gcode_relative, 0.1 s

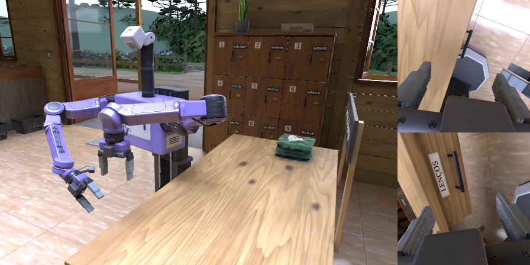R 413 65 796, -17 77 -61, 13 -60 -79, 94. L 417 242 982, 0 0 -100, 35 -94 0, 94. Base. Camera 945 1027 1414, -75 -59 -29, -63 78 2

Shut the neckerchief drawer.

M2
